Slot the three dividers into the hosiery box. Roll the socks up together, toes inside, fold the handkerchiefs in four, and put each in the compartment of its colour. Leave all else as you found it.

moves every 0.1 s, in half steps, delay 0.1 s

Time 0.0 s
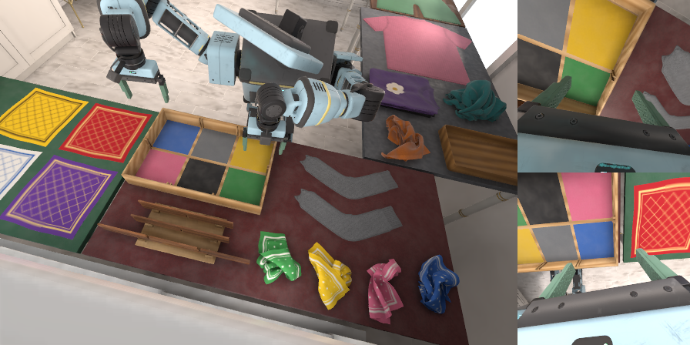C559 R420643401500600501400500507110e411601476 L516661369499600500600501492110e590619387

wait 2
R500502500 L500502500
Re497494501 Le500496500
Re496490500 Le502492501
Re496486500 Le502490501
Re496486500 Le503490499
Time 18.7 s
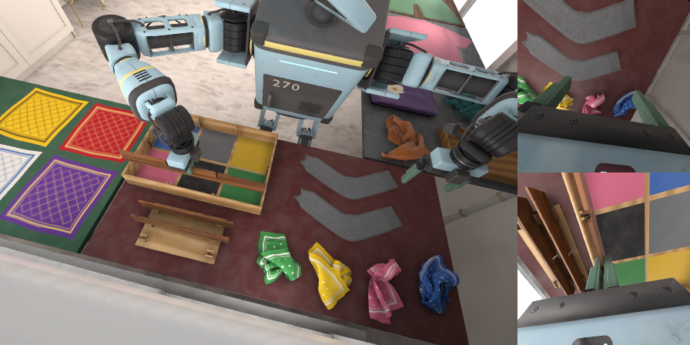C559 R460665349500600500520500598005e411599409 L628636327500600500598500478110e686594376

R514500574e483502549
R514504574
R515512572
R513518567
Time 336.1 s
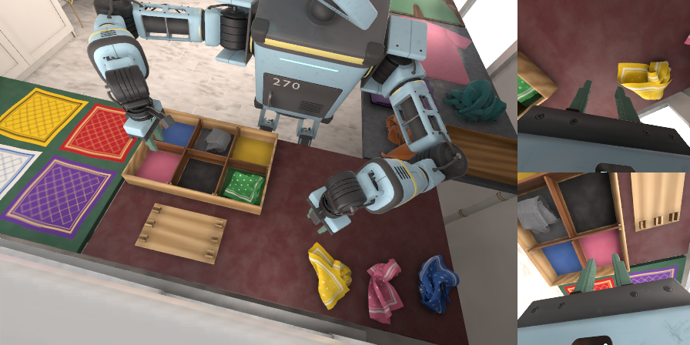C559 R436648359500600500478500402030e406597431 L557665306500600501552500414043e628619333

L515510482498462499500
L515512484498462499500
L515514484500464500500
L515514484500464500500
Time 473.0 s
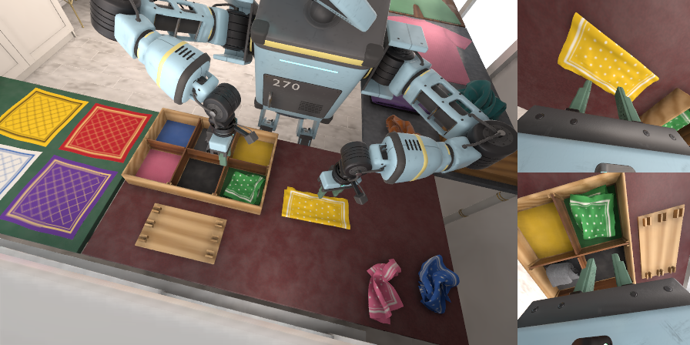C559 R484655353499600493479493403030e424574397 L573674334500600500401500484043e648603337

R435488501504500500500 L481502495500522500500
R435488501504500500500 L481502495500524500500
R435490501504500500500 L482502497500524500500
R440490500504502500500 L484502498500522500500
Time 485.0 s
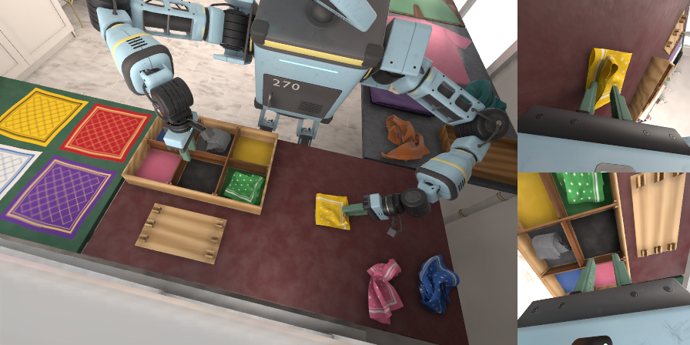C559 R460651354500600499478500402030e412582414 L595691327427567512434426511025e682624374

L534504496501500498504e505534532
L521494495498500489500e504514517
L508486497495500479507
L499478497496500473500
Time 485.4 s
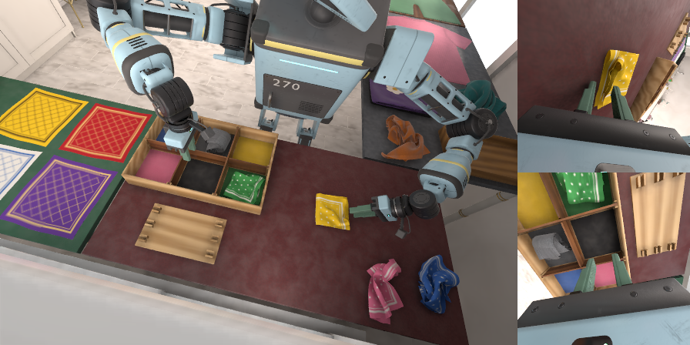C559 R460651354500600499478500402030e412582414 L601691326431572512429430512032e684627378

L496476500497500469503
L496476500495500468500
L496476500494500470504
L496476500495500468500
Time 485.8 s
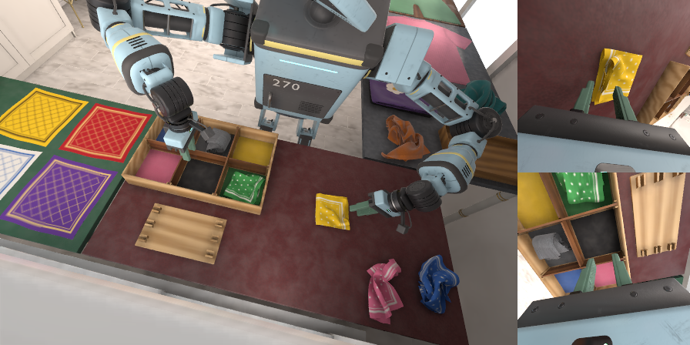C559 R460651354500600499478499402030e412582414 L600687326447584509417446514035e683626375

L496476500495500468504
L496476500495500468500
L496476500496500471500
L496478499497500475500
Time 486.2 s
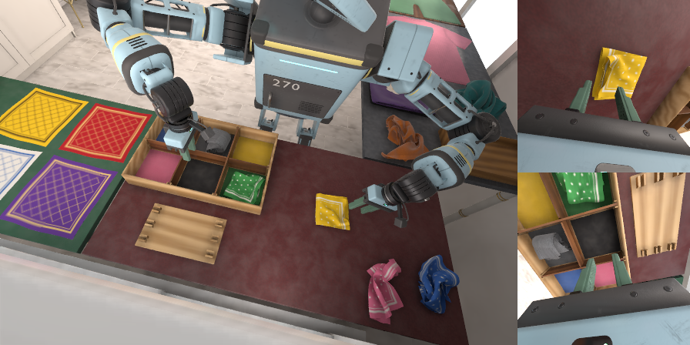C559 R460651354500600499478500402030e412582414 L600682326469595505406469515043e679627369

L498484499496500481500
hold
hold
L500500500501502498500
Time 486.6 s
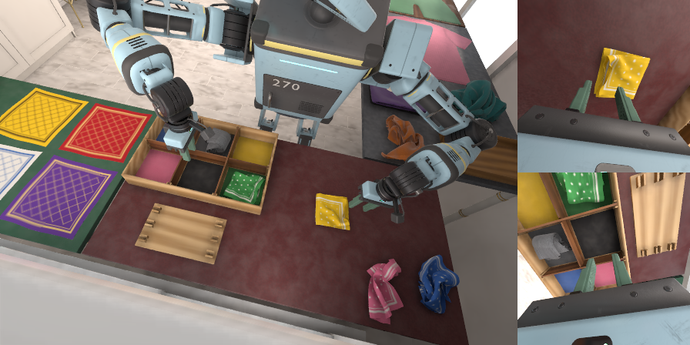C559 R460651354500600499478500402030e412582414 L599678326482598503403482516043e675628364

hold
L500500500500500500500
L500502500500500500503
L498508506499500497500
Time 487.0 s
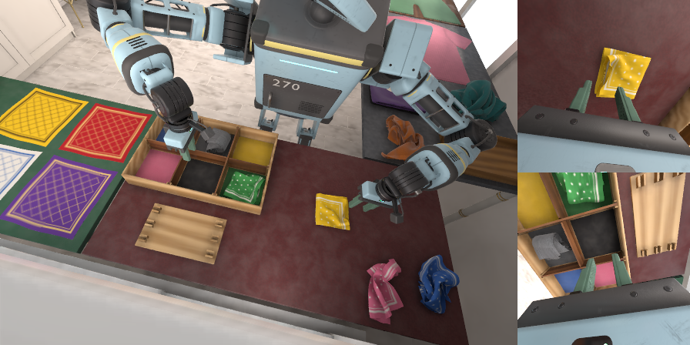C559 R460651354500600499478500402030e412582414 L599678326483599503403483517043e675628364

L494514510498500493500
L491524518498500489500
L490532522499500487504
L490538522499498487500
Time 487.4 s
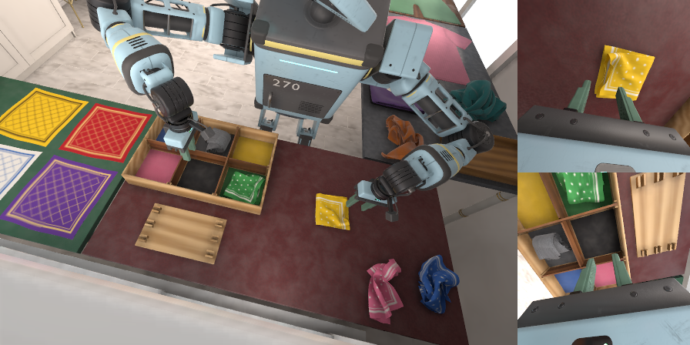C559 R460651354500600499478499402030e412582414 L598681328488599502402488517046e673630363

L491538518498498489500
L495542513498500493500
L498542506
L499536502
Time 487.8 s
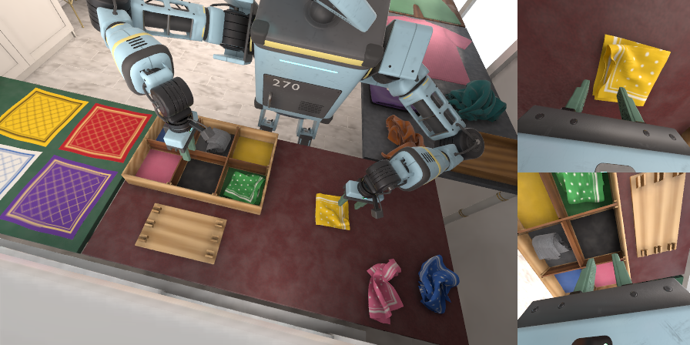C559 R460651354500600499478499402030e412582414 L597690332496600501401496516050e670635362

L499526502
L500512500
hold
L500500500
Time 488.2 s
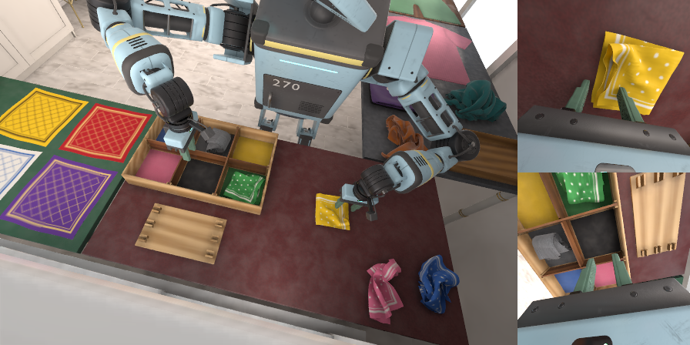C559 R460651354500600499478499402030e412582414 L596696333496600501401496516050e669637363

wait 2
L500504500
L500506500
L500508500
L500508500
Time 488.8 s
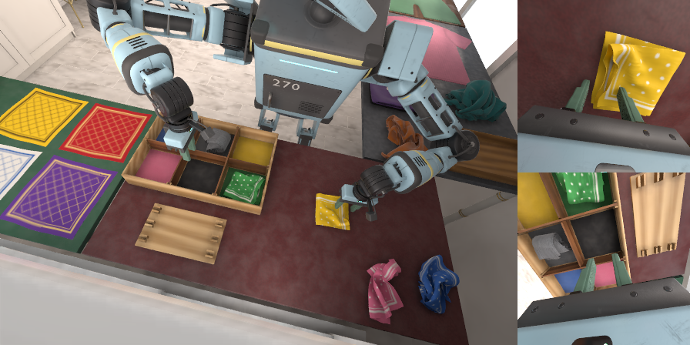C559 R460651354500600499478499402030e412582414 L596696333496600501401496516050e669637363

L500508500
hold
hold
hold
hold
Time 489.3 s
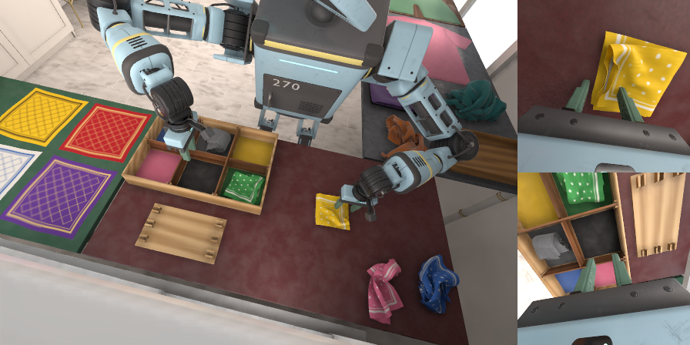C559 R460651354500600499478500402030e412582414 L596697333496600501401496516050e669638363

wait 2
L500508500500500500496
L497506501
L496506500500500500494
L496506500500500500496
L496508500500500500494
